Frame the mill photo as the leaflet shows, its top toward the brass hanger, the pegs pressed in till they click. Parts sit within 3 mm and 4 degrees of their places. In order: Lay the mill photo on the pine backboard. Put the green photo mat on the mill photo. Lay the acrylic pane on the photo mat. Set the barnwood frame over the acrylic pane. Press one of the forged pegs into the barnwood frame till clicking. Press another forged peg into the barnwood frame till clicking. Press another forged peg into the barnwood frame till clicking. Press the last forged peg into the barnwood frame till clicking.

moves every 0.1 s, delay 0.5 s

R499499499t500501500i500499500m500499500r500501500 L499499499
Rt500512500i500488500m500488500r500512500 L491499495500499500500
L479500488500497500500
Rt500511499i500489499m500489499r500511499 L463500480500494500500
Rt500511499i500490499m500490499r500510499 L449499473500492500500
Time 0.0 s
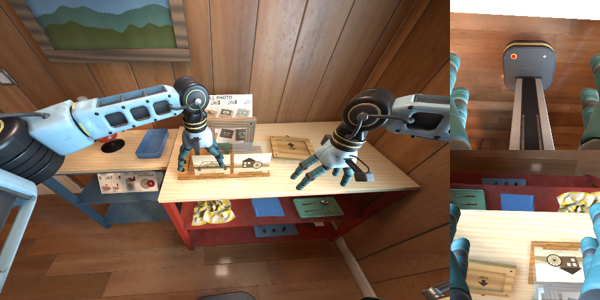C542 R569591316499600500400499491112t519434631i519566631m481566631r481434631e616523257 L481591334500600500600500510112t519566631i519434631m481434631r481566631e418541290 E494542

Rt500512500i500489500m500489500r500511500 L441499469500490500500
R499499498t500513500i500488500m500488500r500512500 L437499468500490500500
Rt500513500i500488500m500488500r500512500 L441500469499490500500
Rt500512500i500488500m500488500r500512500 L447500472499491500500
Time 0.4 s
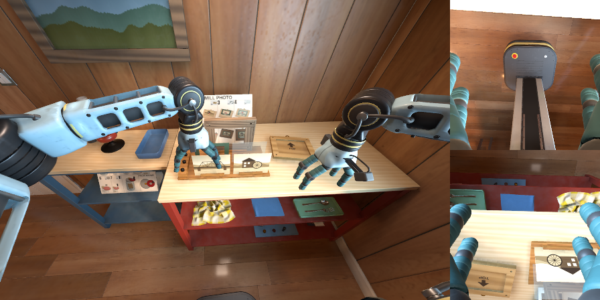C542 R569591316499600500400499491094t519445631i519555632m481555632r481445632e616523257 L477591331500600500599500512112t519566631i519434631m481434631r481566631e415541289 E494542

Rt500512500i500488500m500488500r500512500 L457500477499493501500
Rt500505500i500488500m500488500r500512500 L468499483499495501500
Rt500505500i500495500m500495500r500505500 L480499489499497501500
Ri500495500m500495500r500505500
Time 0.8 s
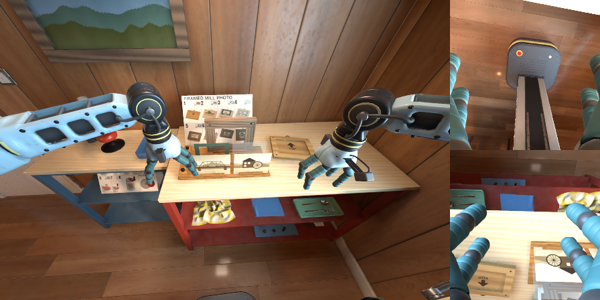C542 R569590316499600500400499491066t519460631i519543631m481543631r481457631e617523257 L458591322500600501597499523112t519566631i519434631m481434631r481566631e398542279 E494542

Rt500505499i500494499m500494499r500506499
Rt500512497i500481495m500481495r500519495
Rt500504499i500493498m500493498r500507498 L500500499
Rt500496501i500503501m500503501r500497501
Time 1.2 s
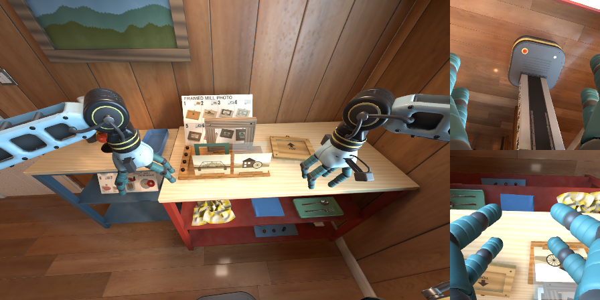C542 R569590317499600500400499491041t519472631i519529631m481529631r481471631e617523258 L444591315500600501595499531112t519566631i519434631m481434631r481566631e386544267 E494542

hold
Rt500496501
R500499498i500503501m500503501r500497501
R500499497 L500499498
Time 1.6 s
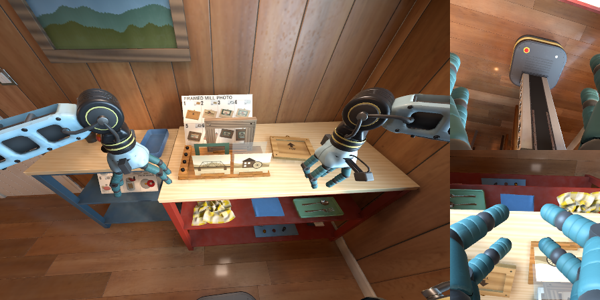C542 R569591317499600500400499491021t519481629i519518629m481518629r481482629e617523258 L443591314500600500595500531112t519566631i519434631m481434631r481566631e385545265 E494542

Ri500501500m500501500r500499500
hold
hold
hold
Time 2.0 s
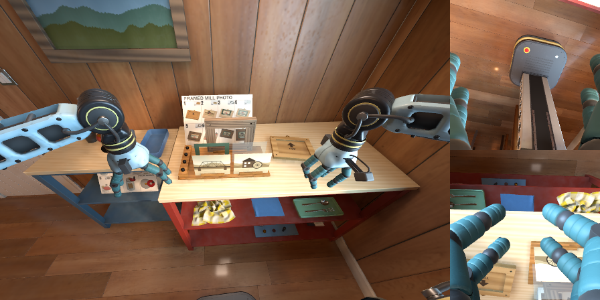C542 R569590317499600500400499491032t519475631i519524631m481524631r481476631e617523258 L443591314500600500595500531112t519566631i519434631m481434631r481566631e385545265 E494542

L499500499 B500499501
B503496507
B507489518
B512482531
B516475543
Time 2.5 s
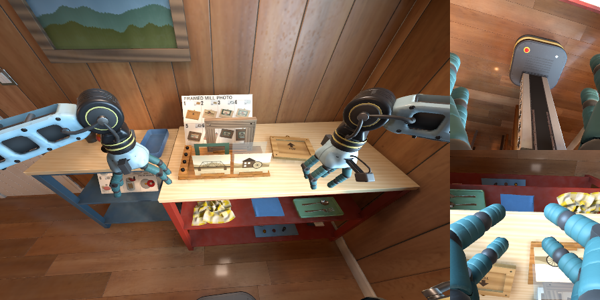C542 R569590316499600500400499490033t519475631i519525631m481525631r481475631e617523257 L443591314500600500595500531112t519566631i519434631m481434631r481566631e385545265 E494542

B520469553
B524464561
R501500499 B527461568
B528459573
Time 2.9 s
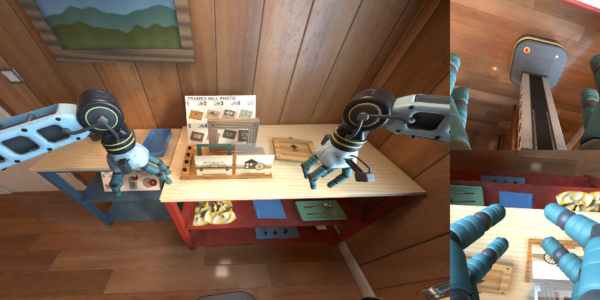C542 R569590317500600500400500491033t519475631i519525631m481525631r481475631e617523256 L443591314500600500595500531112t519566631i519434631m481434631r481566631e385545266 E495542

B529457576
B530457576
B530457575
B528459571
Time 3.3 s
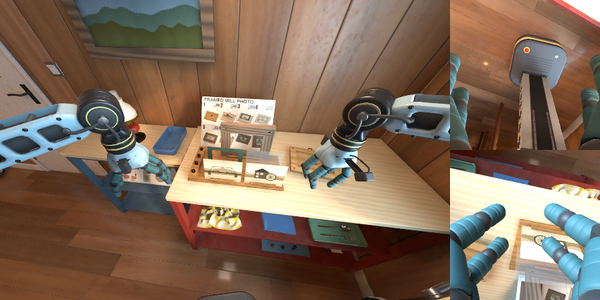C542 R569590317499600500400499491033t519475631i519525631m481525631r481475631e615523254 L442591314500600500595500531112t519566631i519434631m481434631r481566631e384545267 E494542

B526463565
B522467557
B518472549
B514478539
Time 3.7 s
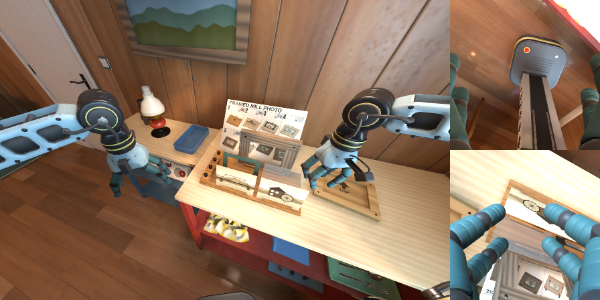C542 R569590316499600500400499491033t519475631i519525631m481525631r481475631e615523253 L442591314500600500595500531112t519566631i519434631m481434631r481566631e384545267 E494542

B510485526
B505492514
hold
hold
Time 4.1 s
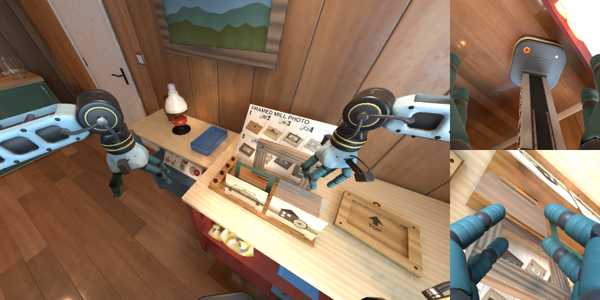C543 R568591316499600500400499490033t519475631i519525631m481525631r481475631e615523253 L442591314500600500595500531112t519566631i519434631m481434631r481566631e383545265 E494542

hold
hold
L501500500
hold
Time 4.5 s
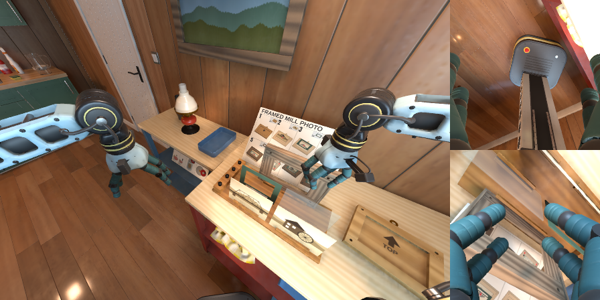C543 R568591316499600500400499490033t519475631i519525631m481525631r481475631e616523256 L442591313500600500595500531112t519566631i519434631m481434631r481566631e384545264 E494542

hold
hold
hold
E491501
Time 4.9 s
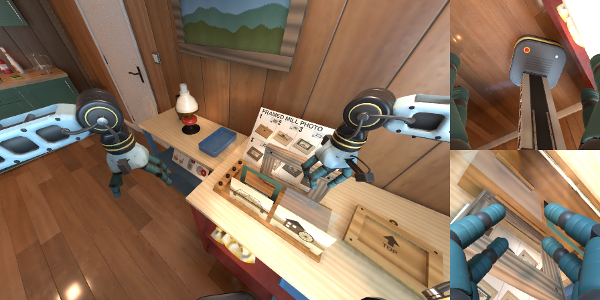C542 R569590316499600500400499491033t519475631i519525631m481525631r481475631e617523258 L443591314500600500595500531112t519566631i519434631m481434631r481566631e385545265 E494542

E468504
E436508
E410512
E400513
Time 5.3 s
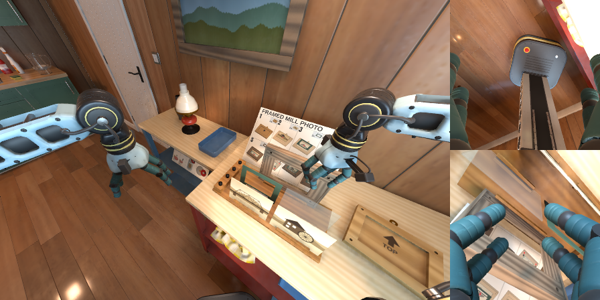C542 R569590316499600500400499491033t519475631i519525631m481525631r481475631e617523257 L443591314500600500595500531112t519566631i519434631m481434631r481566631e385545265 E494542

E412512
E441508
hold
hold
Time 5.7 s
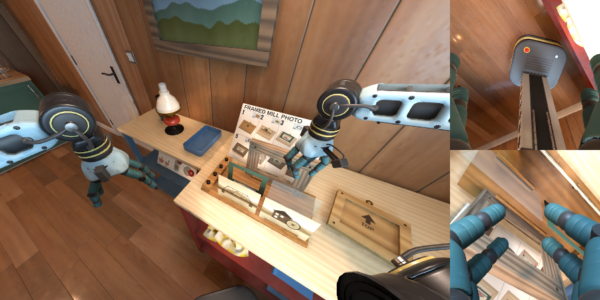C544 R554590326499600500403499475033t519475631i519525631m481525631r481475631e611523276 L430590303500600500589500546112t519566631i519434631m481434631r481566631e381544245 E485543

hold
hold
hold
hold
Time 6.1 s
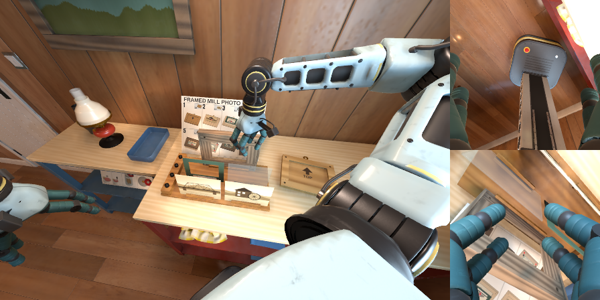C546 R517589339499600500418499443033t519475631i519525631m481525631r481475631e588522311 L409589275500600500567500574112t519566631i519434631m481434631r481566631e382543204 E465546

R501511491500495500500
R502522484499489501500
R503530479498482501500
R505531479498479501500
R506529481498477501500
R507525483498476501500
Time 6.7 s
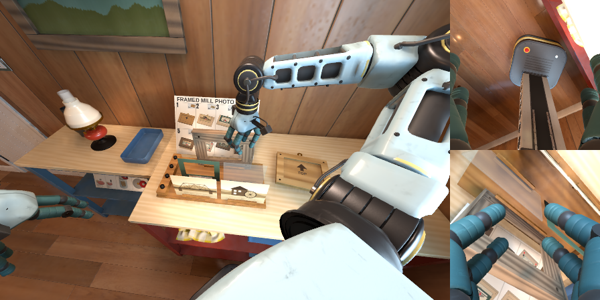C546 R515589339499600500419499441033t519475631i519525631m481525631r481475631e586522313 L408589273500600500566500575112t519566631i519434631m481434631r481566631e383543201 E464546

R507521484497476502500
R507517485497476502500
R507514486498476501500
R507511487498476501500
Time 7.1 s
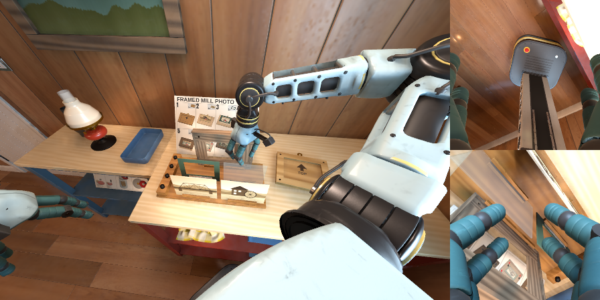C546 R516598334499600498431498428033t519475631i519525631m481525631r481475631e588526314 L408589273500600500566500575112t519566631i519434631m481434631r481566631e383543201 E464546

R506509488498478501500
R506509490498481501500
R505511492499486500500
R504512494499490500500
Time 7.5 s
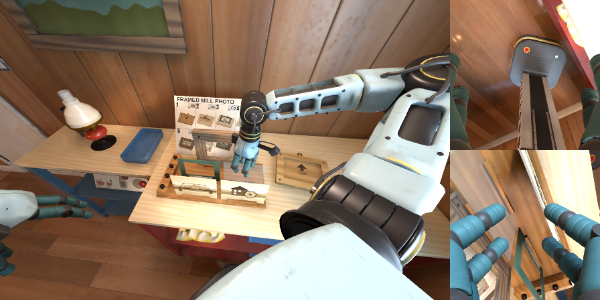C546 R518606328498600495454494411033t519475631i519525631m481525631r481475631e591533315 L408589273500600500566500575112t519566631i519434631m481434631r481566631e383543201 E464546

R502509496
R501505497
R501501498500499500500
hold
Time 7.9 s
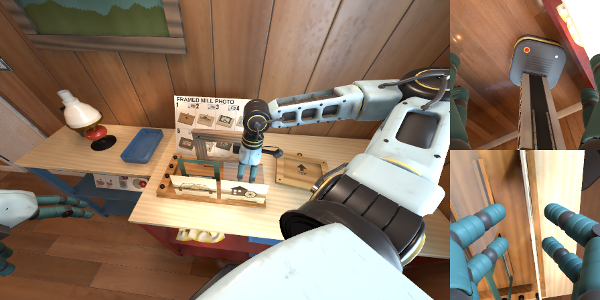C546 R520610324498600492479492402033t519475631i519525631m481525631r481475631e593537314 L407589273500600500566500575112t519566631i519434631m481434631r481566631e383543201 E464546

R501499499
hold
R500504499t500504500i500495500m500495500r500505500
R500511499
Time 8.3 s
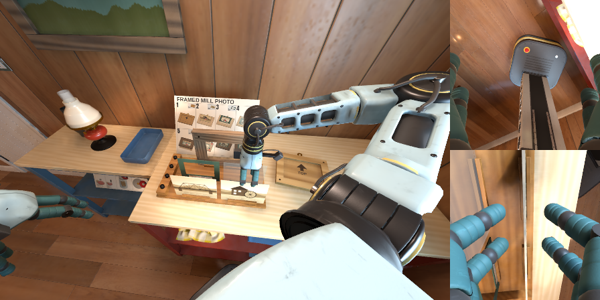C546 R520613323499600491488491401033t519475631i519525631m481525631r481475631e593538315 L407589273500600500566500575112t519566631i519434631m481434631r481566631e383543201 E464546

R500516498501500501500t500505500i500495500m500495500r500505500e497507504
R501518497t500504500i500495500m500495500r500505500e497509504
R501516497t500504500i500495500m500495500r500505500
R501514497t500504500i500495500m500495500r500505500
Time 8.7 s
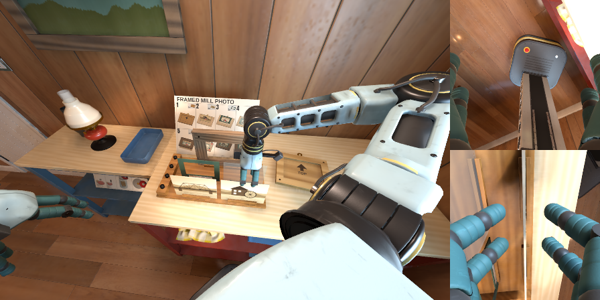C546 R520613323499600491489491401033t519475631i519525631m481525631r481475631e593538315 L407589273500600500566500575112t519566631i519434631m481434631r481566631e383543201 E464546

R501509498t500504500i500495500m500495500r500505500
R500505499t500504500i500495500m500495500r500505500
R500501499t500504500i500495500m500495500r500505500
Rt500504500i500495500m500495500r500505500
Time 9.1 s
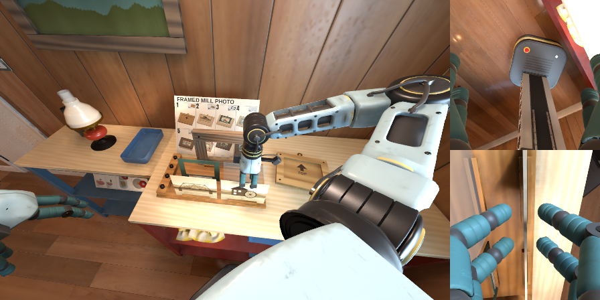C546 R520619323499600491489491401021t519481631i519518631m481518631r481482631e593540316 L408589273500600500566500575112t519566631i519434631m481434631r481566631e383543201 E464546

Rt500504500i500495500m500495500r500505500
Rt500504500i500495500m500495500r500505500
Rt500504500i500495500m500495500r500505500
Rt500505500i500500499m500500499r500500499
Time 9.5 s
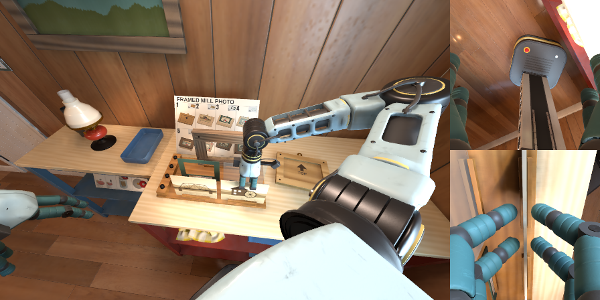C546 R520622323499600491489491401010t519486631i519513631m481513631r481487631e592541317 L407589273500600500566500575112t519566631i519434631m481434631r481566631e383543201 E464546

Rt500503499i500494497m500494497r500506497
R501500499t500506496i500486493m500486493r500514493
R501493500t500510494i500479489m500479489r500519490
R501481501t500511494r500519490
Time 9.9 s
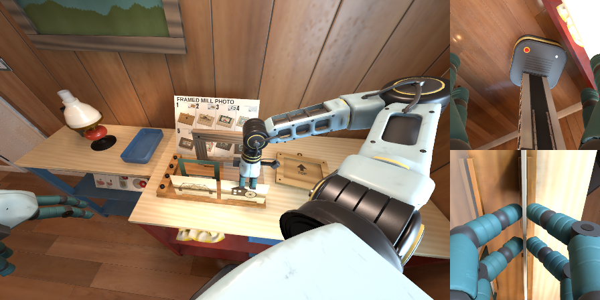C546 R520622323498600492489491401001t519491631i519508632m481508632r481491632e592541317 L408589273500600500566500575112t519566631i519434631m481434631r481566631e383543201 E464546

R506470505499500500500i500482490
R515466509496499500500m500482490
R530471514492499500500
R546479519489499500500r500519490
R559487521487499501500
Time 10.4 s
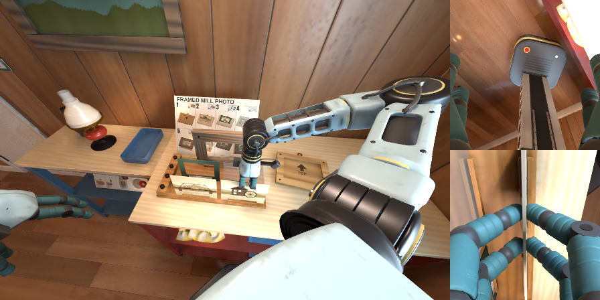C546 R520622323499600491489491401000t519492630i519506631m481507631r481493631e592541317 L408589273500600500566500575112t519566631i519434631m481434631r481566631e383543201 E464546

R566493519488499501500
R569497515489499501500
R570500511491499500500
R570501511492499500500
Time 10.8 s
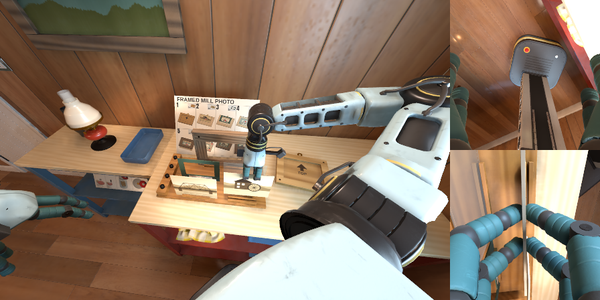C546 R524612326498599488490487401000t519493630i519506631m481506631r481493631e596538312 L408589273500600500566500575112t519566631i519434631m481434631r481566631e383543201 E464546

R569503514493499500500
R567504520494499500500
R564506527495499499500
R559507535496499499500
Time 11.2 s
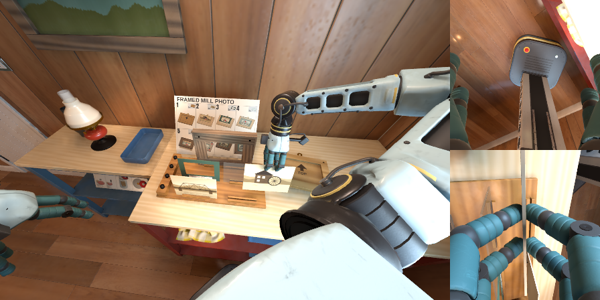C546 R545609332497596473491473404000t519493630i519506631m481506631r481493631e600526300 L407589273500600500566500575112t519566631i519434631m481434631r481566631e383543201 E464546

R555508542496499498500
R548510543497499499500
R540514541
R529518531499500499500
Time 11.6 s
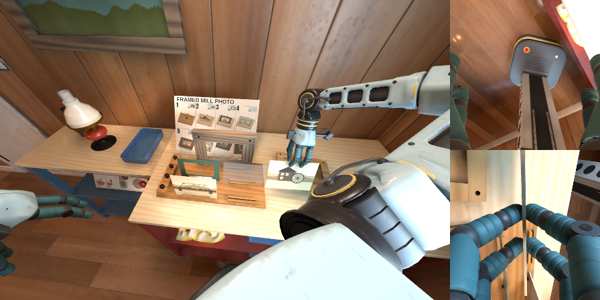C546 R568610337495593465493464407000t519493630i519506631m481506631r481493631e601524295 L407589273500600500566500575112t519566631i519434631m481434631r481566631e383543201 E464546

R517521518
R508518507
R503511501
hold
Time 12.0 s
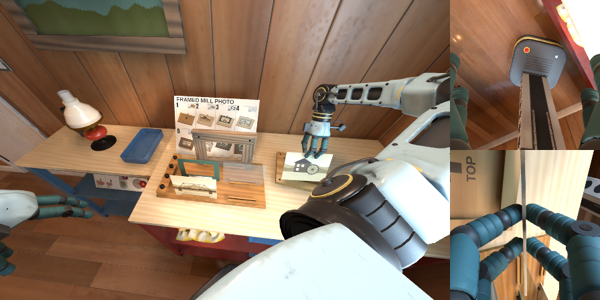C546 R587612351496591460494459409000t519493630i519506631m481506631r481493631e600532303 L407589273500600500566500575112t519566631i519434631m481434631r481566631e383543201 E464546

R500501498500500499500
hold
R500499499
hold
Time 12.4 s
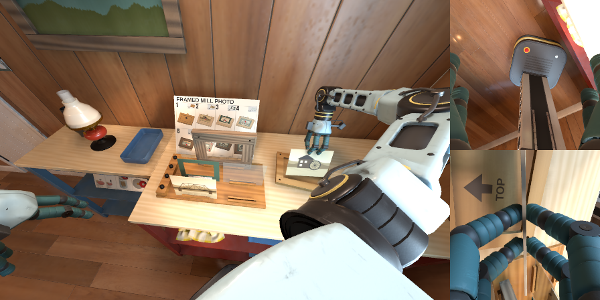C547 R594619359496591458493458409000t519493630i519506631m481506631r481493631e599543309 L407589273500600500566500575112t519566631i519434631m481434631r481566631e382543200 E464546

R500499499
R499503499
R497507499499501501500
R497509499
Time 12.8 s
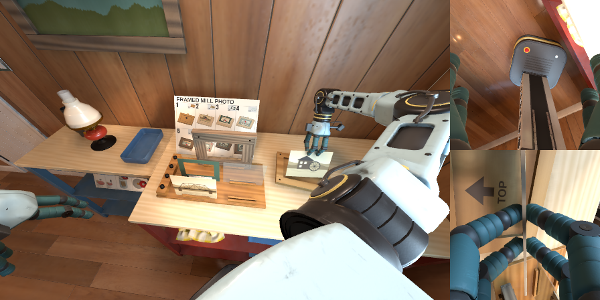C546 R595620359496591458493458409000t519493630i519506631m481506631r481493631e599544310 L407589273500600500566500575112t519566631i519434631m481434631r481566631e383543201 E464546

R498509498
R500507497500502500500
R501505496501503500500
R501502494501505500500
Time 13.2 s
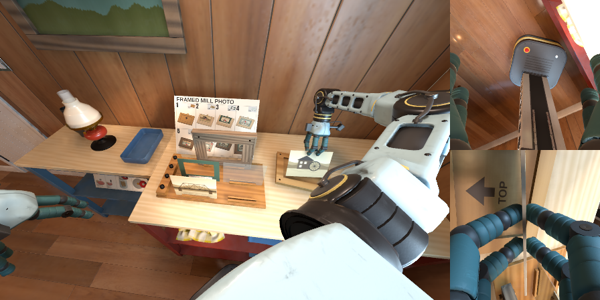C546 R595620360497591458493458409000t519493630i519506631m481506631r481493631e599545310 L407589273500600500566500575112t519566631i519434631m481434631r481566631e383543201 E464546

R502500493500506500500
R502499492500507500500
R502499492500508500500
R501499492500508500500
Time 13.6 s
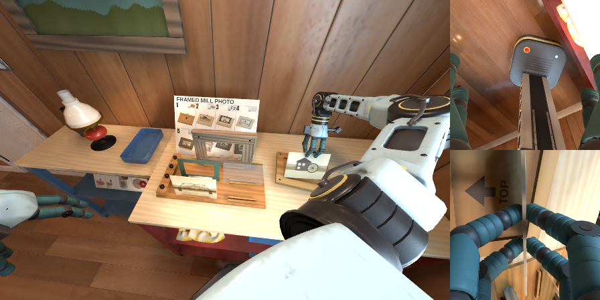C547 R594624360495590457492457410000t519493630i519506631m481506631r481493631e599547311 L407589273500600500566500575112t519566631i519434631m481434631r481566631e383543201 E464546

R501499493500507500500
R502499493500506500500
R501499494500505500500
R501499495500504500500
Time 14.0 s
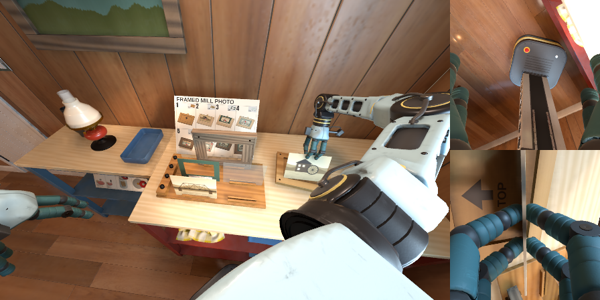C546 R595625358492590458486457411000t519493630i519506631m481506631r481493631e599545310 L407589273500600500566500575112t519566631i519434631m481434631r481566631e383543201 E464546

hold
hold
hold
hold
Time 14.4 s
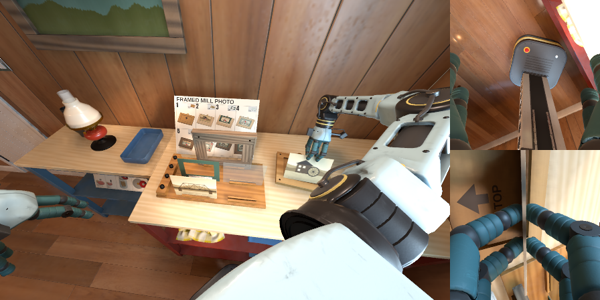C546 R595625356489590459478457412000t519493630i519506631m481506631r481493631e599542309 L407589273500600500566500575112t519566631i519434631m481434631r481566631e383543201 E464546

hold
R499499499
hold
R499499498
hold
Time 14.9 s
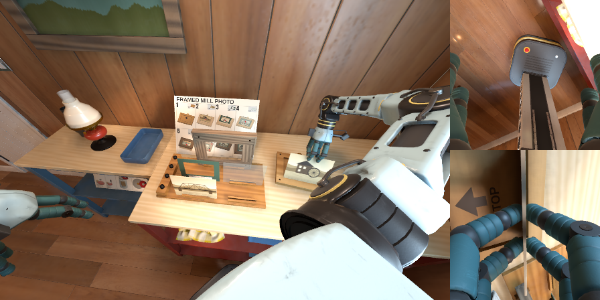C546 R595625355487590459475457413000t519493630i519506631m481506631r481493631e600541308 L407589273500600500566500575112t519566631i519434631m481434631r481566631e383543201 E464546

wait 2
R500500499501499499500t500508497i500486494m500486493r500515493
R500502499503499498500t500503499i500495498m500495498r500505498
R501505502504499498500t500499500i500501500m500501500r500499500
R502507504505499498500t500497500i500503500m500503500r500497500
R502511507505499498500t500495500i500505500m500505500r500495500
R503514509506500498500t500482500i500519500m500519500r500482500
R503516510506500498500t500472501i500528500m500528500r500472500
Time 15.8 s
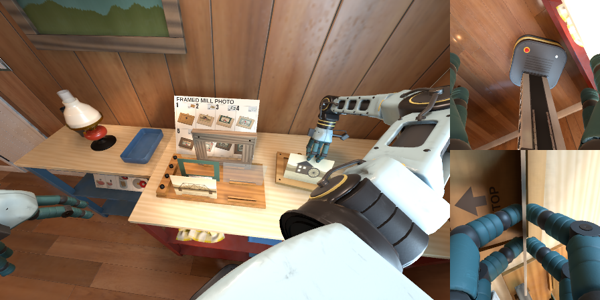C546 R595625355488591459475458413000t519493630i519506631m481507631r481493631e600541308 L407589273500600500566500575112t519566631i519434631m481434631r481566631e383543201 E464546

R503517509506500499500t500478500
R502518507505500499500r500486499
R502518505505500499500
R501518503505500498500i500503500
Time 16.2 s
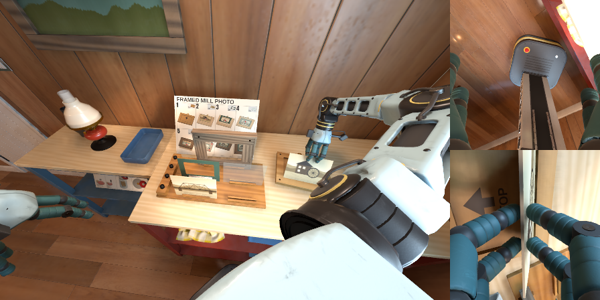C546 R596627357490593464476463411004t519489631i519510631m481510631r481490631e600541308 L407589273500600500566500575112t519566631i519434631m481434631r481566631e383543201 E464546

R501517503505500498500
R501515503m500501500
R500513502
R500511502501500500500
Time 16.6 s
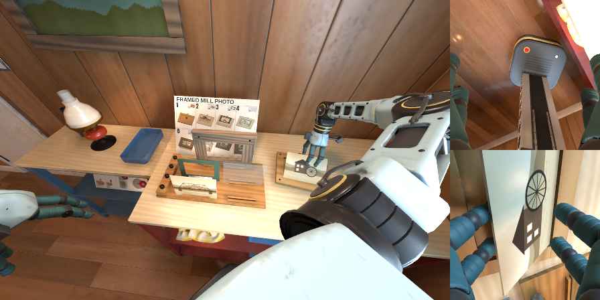C546 R597633361492595470475469408056t519463631i519535631m481535631r481464631e599545309 L407589273500600500566500575112t519566631i519434631m481434631r481566631e383543201 E464546

R501509502
R501507503
R502504504
R501502505
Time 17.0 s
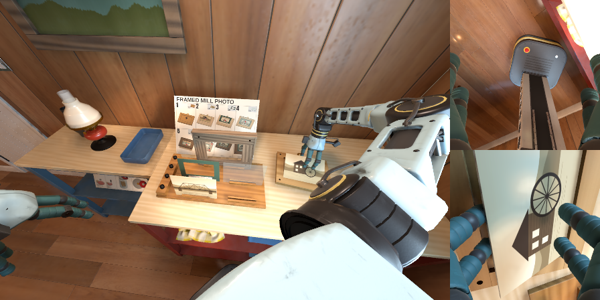C546 R597640362494596475474474407060t519462631i519538631m481537631r481462631e599547310 L407589273500600500566500575112t519566631i519434631m481434631r481566631e383543201 E464546

R502500505
R502499505
R501499505
R501499503
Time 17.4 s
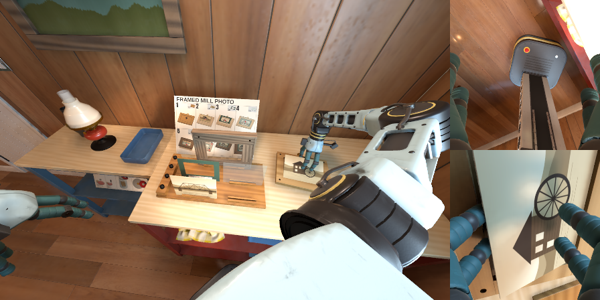C546 R598643364493597475474474407060t519462631i519538631m481538631r481462631e599551311 L407589273500600500566500575112t519566631i519434631m481434631r481566631e383543201 E464546

hold
hold
hold
R498485497t500506500i500494500m500494500r500506500
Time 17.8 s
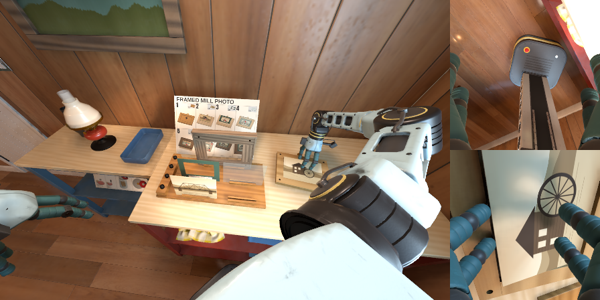C546 R598644366493597475475474407060t519462631i519538631m481538631r481462631e598554312 L407589273500600500566500575112t519566631i519434631m481434631r481566631e383543201 E464546

R494472495501499500500t500512500i500488500m500488500r500512500
R482461487502499500500t500512500i500488500m500488500r500512500
R470458478502498500500t500503499i500494499m500494499r500506499
R459459470502498500500t500503500i500496500m500496500r500504500e504450478
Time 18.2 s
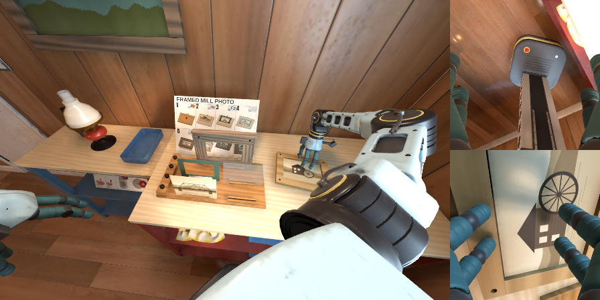C546 R599644367493597475475474407060t519462631i519538631m481538631r481462631e598555313 L407589273500600500566500575112t519566631i519434631m481434631r481566631e383543201 E464546

R453461467502497500500t500504500i500494499m500494499r500505499e503455475
R450463466503497500500t500509498i500487496m500487497r500513497
R449464467503497500500t500502500i500496500m500496500r500503500
R448465467502497500500t500498501i500504501m500504501r500497501
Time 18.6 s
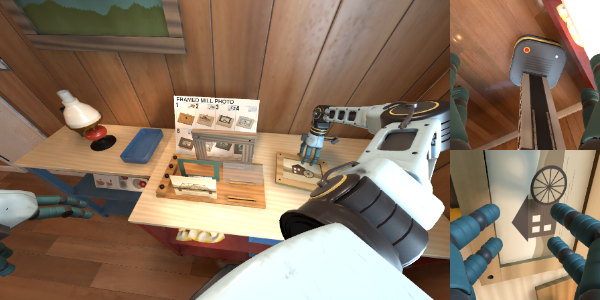C547 R596637366494597476475476406040t519472631i519529631m481529631r481471631e599548310 L407589273500600500566500575112t519566631i519434631m481434631r481566631e382543201 E464546

R446466468502497500500
R444469470502497500500
R442471472502497500500t500499500
R440475474502497500500
